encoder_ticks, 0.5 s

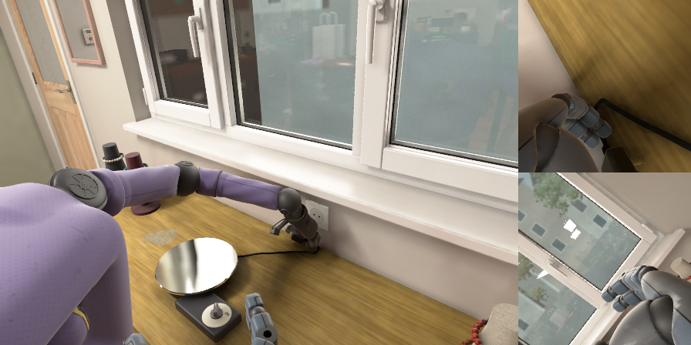R joints 54 26 -20 120 -87 54 -105, 464 -47 455, -43 90 9, 90 43 -4, 83, tips 17 -11 104, 26 92 107, 7 92 107. L joints 53 67 -54 74 45 -64 -11, 506 637 47, -34 62 -71, -87 7 48, 58, tips 17 -4 106, 26 -78 106, 7 -78 106. Torso joints 229. Camera 566 -234 697, -17 88 -43, 98 15 -8
2668,2339,1821,3413,1062,2663,853,83,17,-11,104,26,92,107,7,92,107,2654,2816,1432,2895,2563,1315,1920,58,17,-4,106,26,-78,106,7,-78,106,229

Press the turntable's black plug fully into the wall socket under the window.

2668,2339,1821,3413,1062,2663,853,83,17,-11,104,26,92,107,7,92,107,2649,2814,1435,2871,2570,1336,1910,50,17,-7,106,26,-73,106,7,-73,106,229
